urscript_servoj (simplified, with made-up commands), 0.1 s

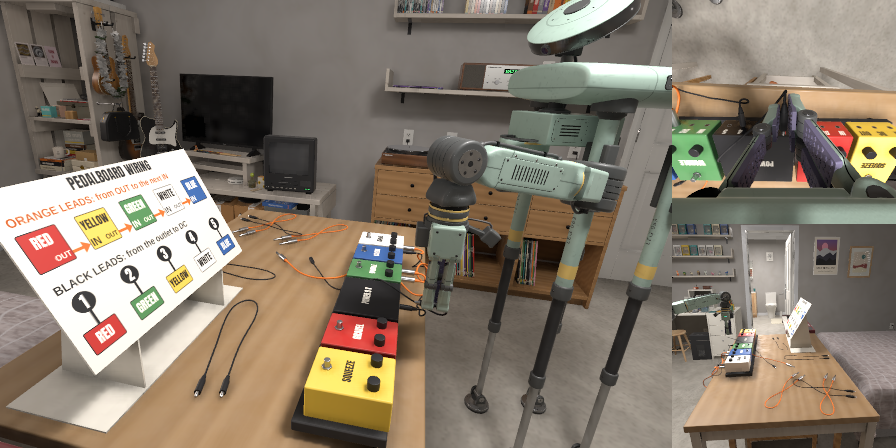R joints -87 97 82 72 -95 -100 29, 614 473 883, 0 -1 -100, 26 96 -1, 9. Torso joints 600. Base. Camera 850 1036 1216, -9 -94 -33, -100 8 5
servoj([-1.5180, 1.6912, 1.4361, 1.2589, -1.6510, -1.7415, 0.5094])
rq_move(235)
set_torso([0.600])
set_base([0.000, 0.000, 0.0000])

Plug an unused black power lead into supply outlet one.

servoj([-1.5070, 1.6677, 1.4742, 1.2672, -1.6319, -1.6967, 0.4918])
rq_move(255)
set_torso([0.598])
set_base([0.000, 0.000, -0.0001])
